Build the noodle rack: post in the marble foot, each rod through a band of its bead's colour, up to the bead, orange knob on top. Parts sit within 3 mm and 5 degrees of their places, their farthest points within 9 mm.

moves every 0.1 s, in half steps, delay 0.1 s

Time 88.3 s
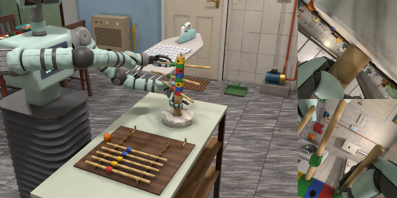C525 R520636637593529476530480593005t514530604i517545605m503552604e428604570 L538688627573500432568500573036t513485604i518436605m503437605e451669682

R499496498
R499494496
hold
hold
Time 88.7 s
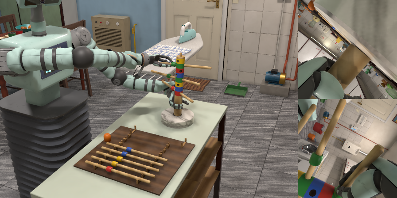C525 R520636636593529476530480593005t514530604i518545605m503552604e428604570 L537687627573500432568500573036t513485604i518436605m503437605e451669682

R497496499
hold
Lt500503500i500497500m500497500
Rt500508497i500497498m500498499 Lt500509500i500491500m500491500
Rt499499499i500505500m500502500 Lt500511500i500489500m500489500
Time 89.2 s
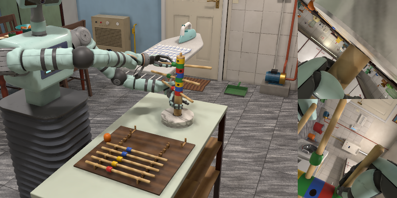C525 R520636636593529476530480593006t514530604i518545605m503552604e428604570 L537688627573500432568500573042t512488604i518433605m503434605e451669682

Rt499493501i500511501m500504501 Li500492500
Rt499491501i500511501m500505501
R496496499t499491501i500508501m500503501
Rt499496500i500503500
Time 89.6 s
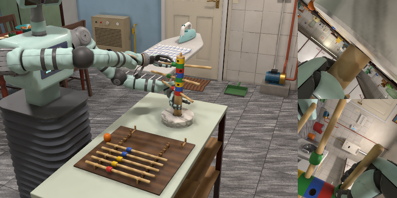C525 R520636636593528476530480593019t513524604i518555605m503556605e428604570 L537687627573500432568500573058t512496604i518426605m503426605e451669682

Rt500499500
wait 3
R496496499
R494494500
R482490504
R469484508
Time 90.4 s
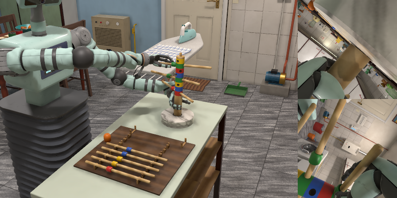C525 R520636636593528476530480593022t513521604i518557605m503557605e428604570 L537688627573500432568500573058t512496604i518425605m503426605e451669682

R449478510e500474485
R430478512
R412484513 L491496505
R402490508 L483496512
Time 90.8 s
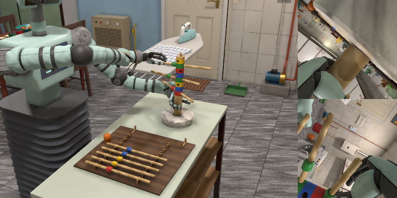C525 R510633639593528476530480593022t513522604i518557605m503557605e428599566 L537688627573500432568500573058t512496604i518425605m503426605e451669682

R405502490499502503500e497496465 L473498521
R418514471500502506500e496500461 L465498530
R441528447499502511500e493508444 L459498536
R461542424500504513500e488514430 L455498537
